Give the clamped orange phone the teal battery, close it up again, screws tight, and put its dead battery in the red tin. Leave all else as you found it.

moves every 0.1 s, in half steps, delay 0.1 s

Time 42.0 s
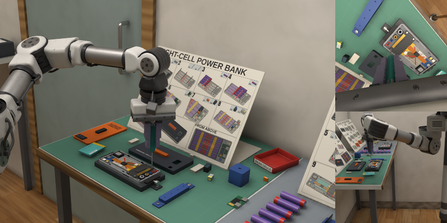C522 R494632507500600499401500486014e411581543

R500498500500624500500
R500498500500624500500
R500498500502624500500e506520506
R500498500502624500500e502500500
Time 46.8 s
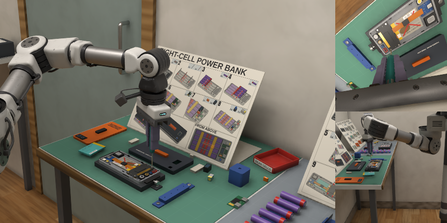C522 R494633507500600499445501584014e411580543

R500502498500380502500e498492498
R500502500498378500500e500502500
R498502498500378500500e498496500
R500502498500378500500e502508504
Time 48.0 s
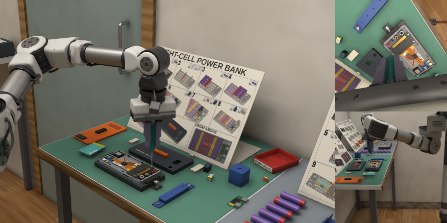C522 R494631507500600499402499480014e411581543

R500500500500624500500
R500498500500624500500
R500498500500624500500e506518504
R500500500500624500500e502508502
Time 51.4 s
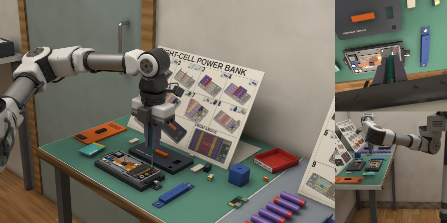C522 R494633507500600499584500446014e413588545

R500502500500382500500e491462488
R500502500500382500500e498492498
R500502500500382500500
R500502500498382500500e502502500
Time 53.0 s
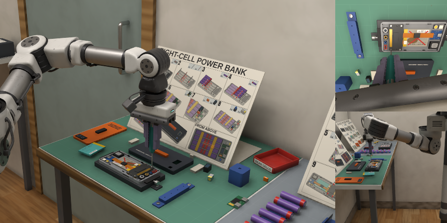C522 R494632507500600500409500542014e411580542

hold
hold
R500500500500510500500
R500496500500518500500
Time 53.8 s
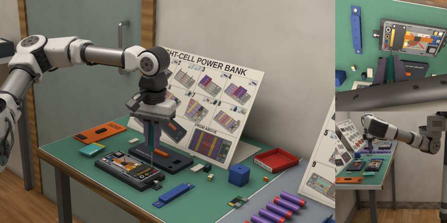C522 R494631507500600500408500539014e411580542

R496500504500608500500
R496500504500614500500
R494500504500614500500e500520506
R496500506500614500500e496506502
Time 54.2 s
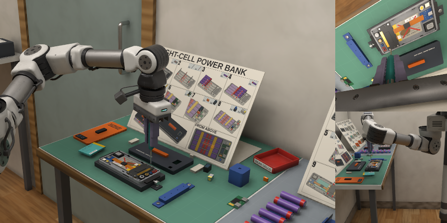C522 R493630508500600499452500588014e412588545

R496500506500614500500e490492500
R494502506500614500500e492496500
R494500506500614500500e494502502
R494500506500614500500e494500500
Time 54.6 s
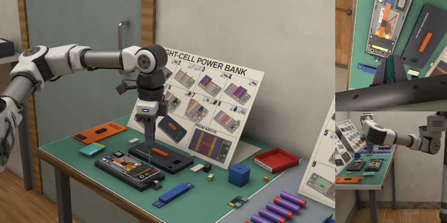C522 R492631509500600499530501596014e411588545

R496500506500614500500
R494500504502614500500e490494500
R496500504500614500500e496498500
R494500504500614500500e492490498
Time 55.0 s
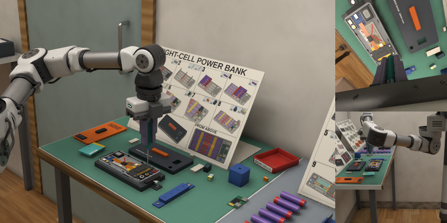C522 R491631510500600499589501545014e410589546

R496502504500614500500e494504502
R494500506500614500500e496506502
R494500506500614500500e494500500
R496500506500606500500
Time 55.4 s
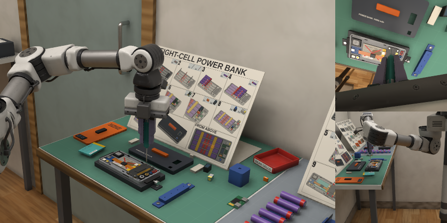C522 R490631511499600499595500468014e408589546

R498500502502570500500
hold
hold
R498500500500500500500
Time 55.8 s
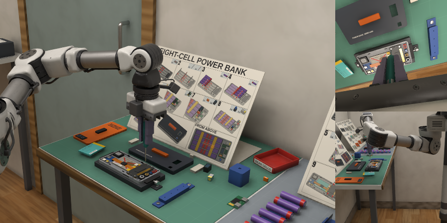C522 R490631511499600500567500426014e408590546

hold
R500500500
R500502500498502500500
R500508500498506500500
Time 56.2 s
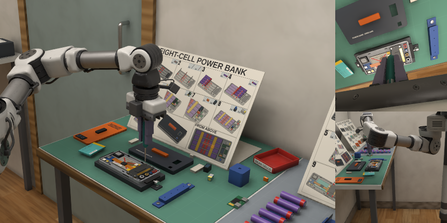C522 R490631511499600500567500426014e408590546

R500512500500506500500
R500512500
R500508500500490500500
R500504500500466500500
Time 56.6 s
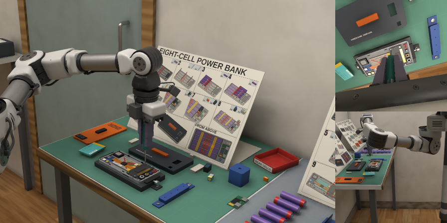C522 R490633511500600500565500424014e408592546

R500502500500434500500
R500502500500402500500e488460490
R500502500500384500500
R500502500500376500500
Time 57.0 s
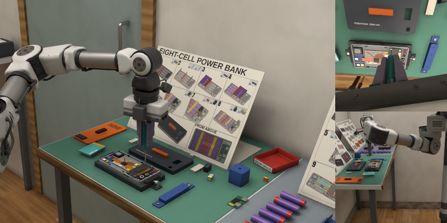C522 R490633511500600499594500466014e407588545

R500502500500376500500
R500502500498376500500e496482494
R500502500498376500500e502506502
R500502500498374502500e504510504
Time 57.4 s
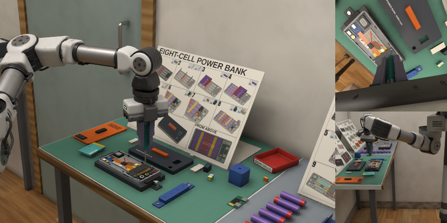C522 R490633511500600499587500550014e404580543

R500502500500374502500e502504502
R500502500500376500500e500500500
R498502500500376500500e500502500
R498502500500376500500e500500500
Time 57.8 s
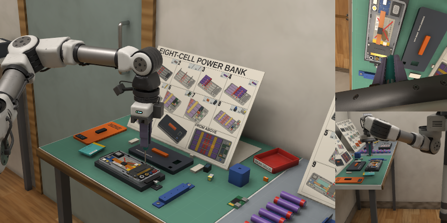C522 R490633511500600500517501598014e405580543

R498502500500376502500e502500500
R500502500498376502500e502500500
R500502500498374502500e500500500
R498502500500374500500e500500500
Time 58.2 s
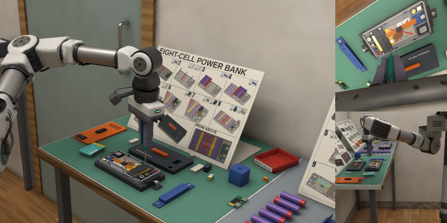C522 R490633512500600499436500577014e405580543

R498502498500376500500e500502500
R498502500500376500500e500500500
R500502500498376502500e504510504
R500502500498374502500e502500500
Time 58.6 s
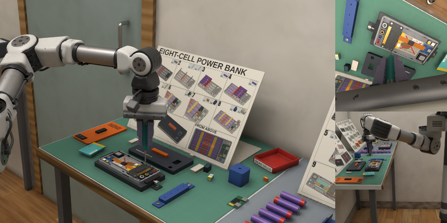C522 R490633511500600500400500500014e404580543

R500500498498406502500
R500496498500462500500
R500492498500528500500
R500490500500582500500
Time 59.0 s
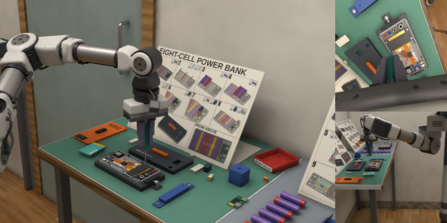C522 R490632511500600500412500453014e404579542

R500494502500612500500
R500498502500622500500
R500498500500624500500
R500498500500624500500e512532508
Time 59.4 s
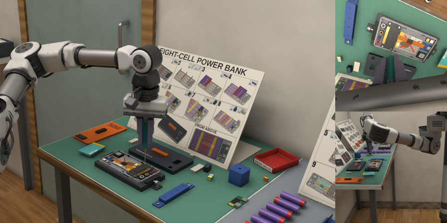C522 R490631511500600499404500527014e406585545

R500500498500624500500e502506502
R500500500502624500500
R500498500502626500500e498492498
R500500500500626500500e500502500
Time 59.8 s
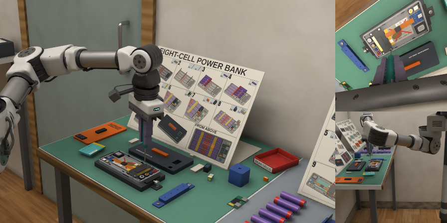C522 R490631511499600500459500591014e407589546

R500500500500624500500e496490498
R500500500498624500500e498504502
R500498500500624500500e500498500
R500498500500624500500e502502500
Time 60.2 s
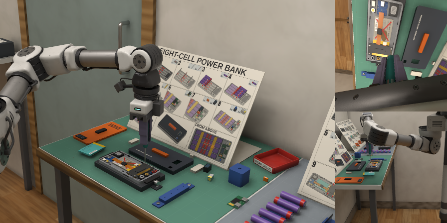C522 R490631511499600499543501590014e407588546

R500498500500624500500e500494498
R500500500500626500500e500496498
R500500500500626500500e502508502
R500500500500624500500e500500500
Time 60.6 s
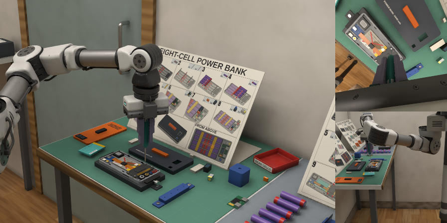C522 R490631511500600499597501525014e407588545

R500500500500624500500e500500500
R500498500500624500500e498492498
R500498500500626500500
R500500500500626500500e504510502
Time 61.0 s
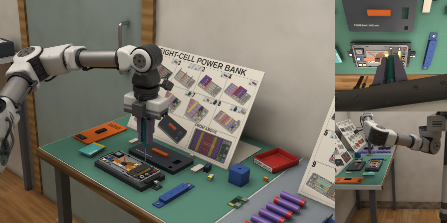C522 R490631511500600499581500442014e407588546

R500500500500598500500
R500500500502552500500
R500500500
R500500500500502500500
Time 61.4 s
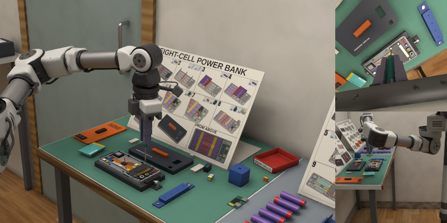C522 R490631511499600500538500407014e408591546

hold
R500500500
R500506500
R500510500500502500500
R500512500
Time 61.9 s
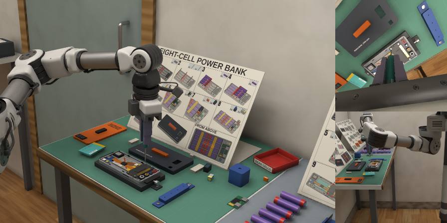C522 R490631511499600499538500407014e408591546

R500510500500498500500
R500506500500476500500
R500502500500452500500
R500502500500418500500
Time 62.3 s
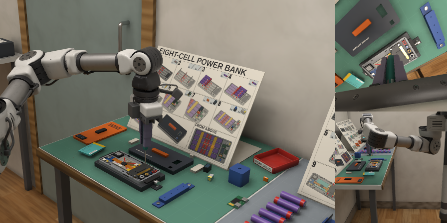C522 R490633511499600499546500411014e408592546

R500502500500392500500
R500502500500378500500
R500502500500376500500e489448484
R500502500500376500500e494474492
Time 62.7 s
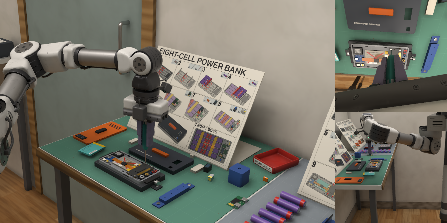C522 R490633511500600499594500467014e406585545

R500502500500376500500
R500502500498376500500e502502500
R500502500498374500500e500496498
R500502500500374500500e504508502
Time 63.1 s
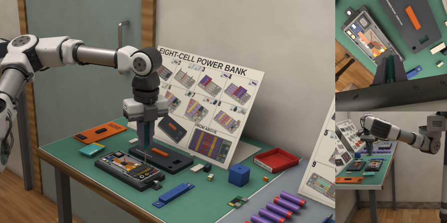C522 R490633511500600499586500550014e405580543

R500502500500376502500e500498500
R500502500500376500500e502506502
R500502500498376500500e498498500
R500502500500374500500e500506502
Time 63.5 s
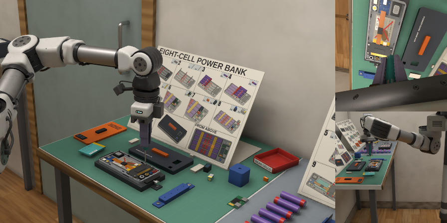C522 R490633511500600500517500599014e405580543

R500502500500374500500e500500500
R500502500500376500500e500510504
R500502500498376500500e498494498
R500502500498376500500e502506502
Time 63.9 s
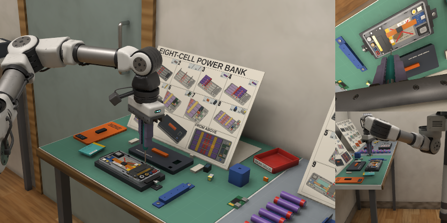C522 R490633511500600500435500576014e405580543

R500502498500376502500e500498500
R500502498500376502500e502506502
R500502500500384500500e498494498
R500498500498432500500
